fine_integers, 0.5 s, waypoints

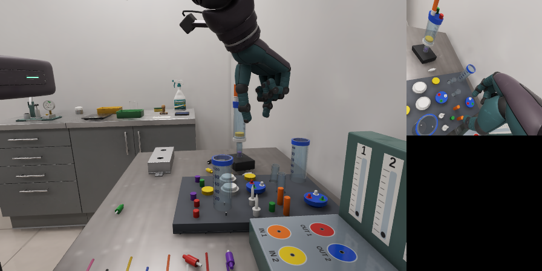R 609 130 223, 3 3 -100, 64 76 4, 26, tips 15 18 124, 16 75 125, 6 43 74, -10 40 66, -21 39 60. Base. Camera 594 -337 290, -19 95 -23, 98 19 -3
60943,12967,22325,10701,29346,614,2586,1488,1834,12421,1557,7495,12534,601,4345,7436,-993,3994,6623,-2129,3908,5994,0,0,0

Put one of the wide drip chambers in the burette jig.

66988,20237,8356,10694,29344,613,2592,1519,1806,12405,1552,7533,12510,598,4379,7445,-998,4003,6648,-2101,3911,6009,0,2,0
